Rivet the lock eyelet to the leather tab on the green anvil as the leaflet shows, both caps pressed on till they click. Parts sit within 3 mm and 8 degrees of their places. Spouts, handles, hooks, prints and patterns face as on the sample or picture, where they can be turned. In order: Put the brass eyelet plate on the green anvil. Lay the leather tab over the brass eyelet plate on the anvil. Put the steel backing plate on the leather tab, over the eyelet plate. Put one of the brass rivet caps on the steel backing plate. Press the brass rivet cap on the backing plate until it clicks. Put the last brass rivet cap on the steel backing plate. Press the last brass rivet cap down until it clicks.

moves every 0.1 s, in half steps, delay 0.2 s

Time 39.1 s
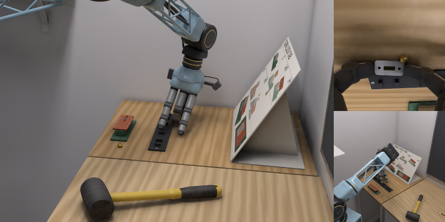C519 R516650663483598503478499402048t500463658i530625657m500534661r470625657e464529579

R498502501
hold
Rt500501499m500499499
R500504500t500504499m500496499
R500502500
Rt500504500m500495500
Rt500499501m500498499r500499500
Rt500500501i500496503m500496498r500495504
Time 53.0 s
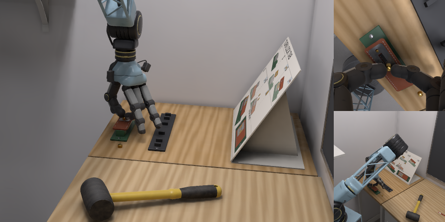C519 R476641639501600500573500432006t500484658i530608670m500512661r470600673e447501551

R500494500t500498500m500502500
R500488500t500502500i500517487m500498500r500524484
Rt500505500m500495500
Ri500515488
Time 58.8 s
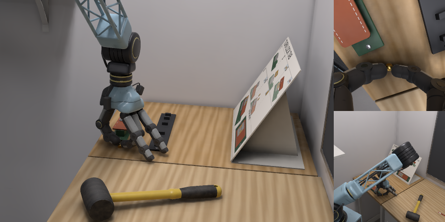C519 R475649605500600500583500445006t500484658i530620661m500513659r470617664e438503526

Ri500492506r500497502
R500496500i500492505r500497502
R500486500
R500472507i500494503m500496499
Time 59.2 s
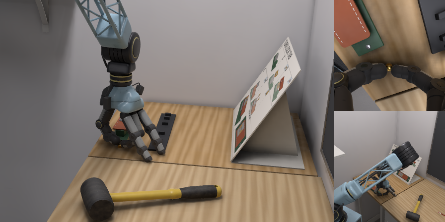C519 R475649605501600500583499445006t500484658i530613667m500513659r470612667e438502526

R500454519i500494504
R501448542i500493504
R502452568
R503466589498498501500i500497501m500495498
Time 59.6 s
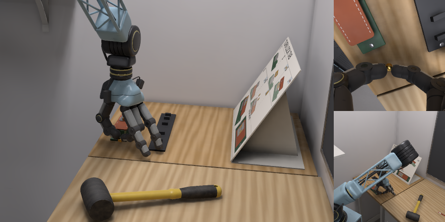C519 R475642608500600500583500445006t500484658i530605672m500513660r470608671e435498527

R505478595
R504490598500498500500
R504498598
R504504593
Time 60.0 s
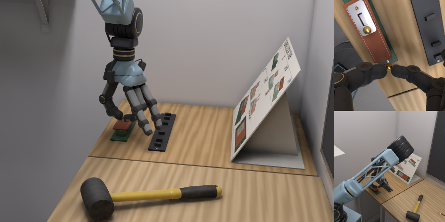C519 R476635626500600499584500445006t500484658i530600674m500513660r470607671e442498540

R503506582
R501510559
R501512538
R503510519
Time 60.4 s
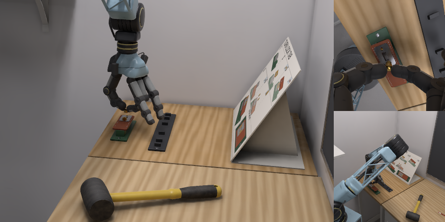C519 R477636644500600499584500446006t500484658i530600673m500513660r470607671e448502553

R500504507
hold
hold
hold
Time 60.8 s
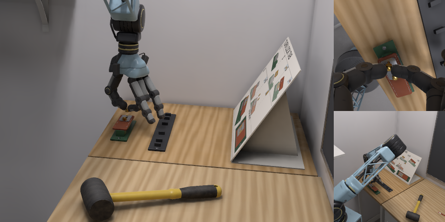C519 R477638648500600500584500446006t500484658i530600673m500513660r470607671e450503555

R500502500
R499504498
R501508497
R501510497
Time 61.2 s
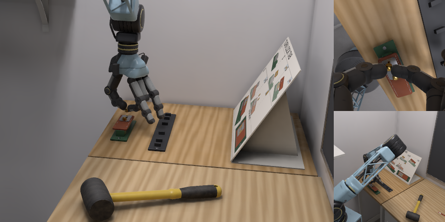C519 R477639648500600500584500446006t500484658i530600673m500513660r470607671e450504555

R500510500
R498510501
R500510500
R500510500
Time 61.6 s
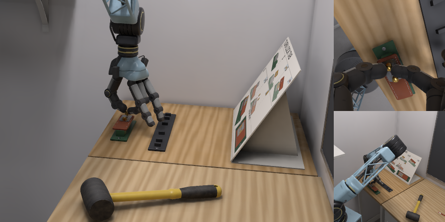C519 R477641648500600500584500446006t500484658i530600673m500513660r470607671e450505556

R500508500
R500500500
hold
hold
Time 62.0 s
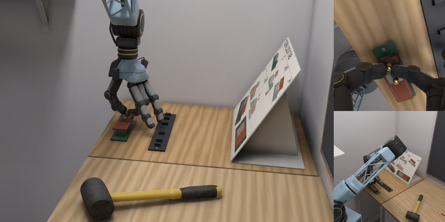C519 R477641648500600500584500446006t500484658i530600673m500513660r470607671e451505556

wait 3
R500498500t500502499m500497498r500502498
Rt500501500m500499500r500501499
Rt500499500m500501500r500501500
R500498500
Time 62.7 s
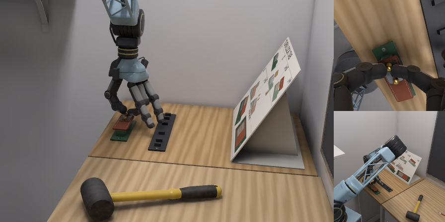C519 R477641648500600500584500446006t500484658i530600673m500513660r470605672e451505556

R500492500t500498500m500502500
R500488500t500502500i500524483m500498500r500518486
Rt500505500m500495500r500518486
hold
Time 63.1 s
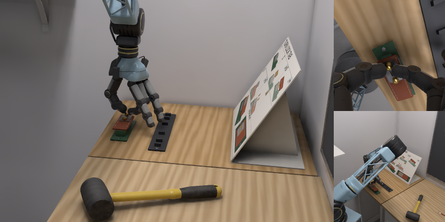C519 R477640648500600500584500446008t500483658i530604671m500514660r470610669e450504555

Rt500505500i500508494m500495500
Rt500504500m500496500
Rt500501500m500499500
Rt500501499i500497503m500496498r500498502
Rt500501499i500493506r500495504
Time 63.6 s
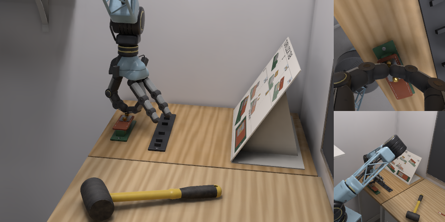C519 R477640648500600500584500446000t500488658i530625657m500509661r470624657e450504555

R500504500i500493506r500494505
R500510500i500493506r500495504
R500520500i500494505r500494505
R500528500t500502499m500496498r500494505
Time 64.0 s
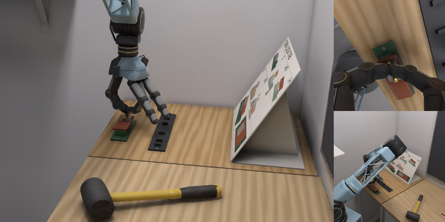C519 R477640648500600500584500446000t500488657i530618663m500508660r470619662e450505556

R499536498t500502500m500495499r500493505
R499544498i500497502
R501542497i500497502r500497502
R501540497i500496502r500495503
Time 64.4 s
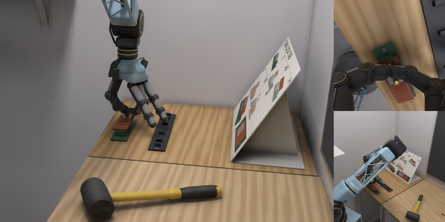C519 R477642648501600500584499446000t500489653i530614666m500508655r470611668e451506556

Ri500496503m500495503r500494504
Ri500495503r500495503
R501536497i500495503r500496502
R501516497i500499501
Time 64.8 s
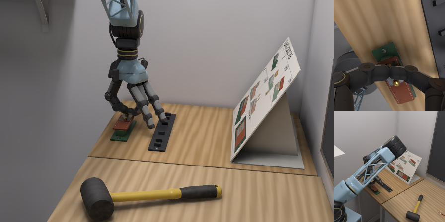C519 R477642648501600500584499446000t500489652i530609669m500508654r470606671e451506556

R501496497i500498501r500497501
R499484498r500496502
R496474498502500499500i500501499
R491456497507498488500i500499500m500495498
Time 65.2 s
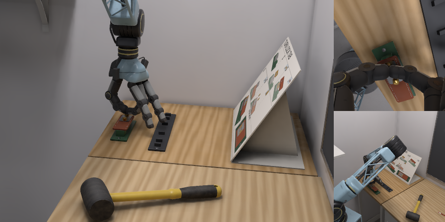C519 R477640648500600500584500446000t500488657i530604672m500507660r470602673e450505555

R487442492512500478500
R482440490516500470500t500496500i500503498m500503499r500506497
R478448488517500467500t500485501i500514491m500516501r500516490
R472454487517500467500t500481500i500516489m500523500r500516490
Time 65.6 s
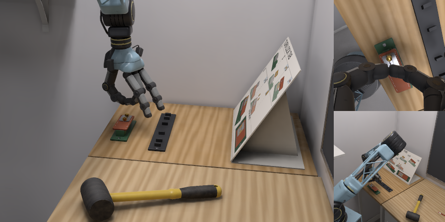C519 R475630647514599507583492446000t500488658i530605672m500508660r470601673e440491552

R470456486518500469500t500480501i500514490m500522501r500516489
R469458485516500470500m500514500r500512490
R467464483516500473500i500505496e446460476
R470468486514500477500i500504496e468486459
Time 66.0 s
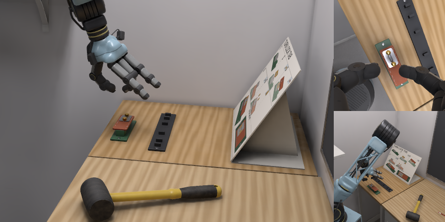C519 R470620644536591519580480444039t500468658i530621660m500530660r470620661e423474552

R478474488511500483500t500498500
R488484493505500490500i500502498
R496494501i500503497
R501500502502500499500
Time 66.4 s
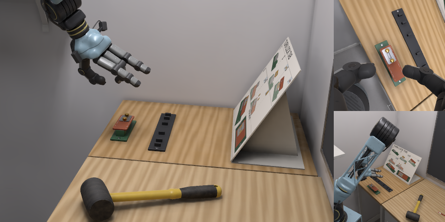C519 R465614642548584525577473442045t500465658i530621660m500533660r470624657e417471546

Ri500504496
hold
hold
Ri500503497
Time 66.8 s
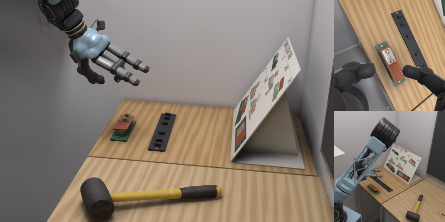C519 R465614642548584526577474442045t500464658i530621660m500533660r470624657e418472545

hold
hold
hold
Ri500503497
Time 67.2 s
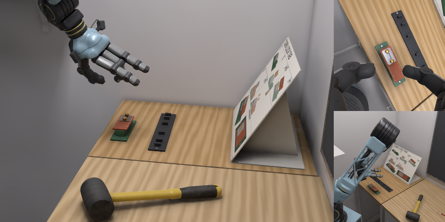C519 R465614642548584526577474442045t500464658i530620661m500533660r470624657e418472545

hold
hold
Ri500503497
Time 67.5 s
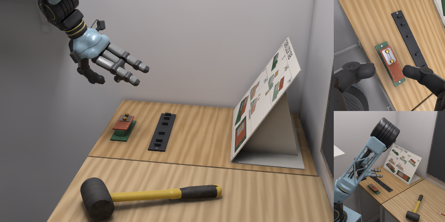C519 R465614642548584526577474442045t500464658i530619662m500533660r470624657e418472545

hold
Ri500503497
Ri500503497
Ri500503497
hold
Ri500505496
hold
hold
Ri500505496
Ri500504496
hold
Ri500504496
Ri500503497
hold
hold
Ri500503497
hold
Ri500503497
Ri500503497
Ri500503497
Ri500503497
hold
hold
hold
Ri500506495
hold
hold
Ri500505496
Ri500505496
Ri500505496
Ri500504496
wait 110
done
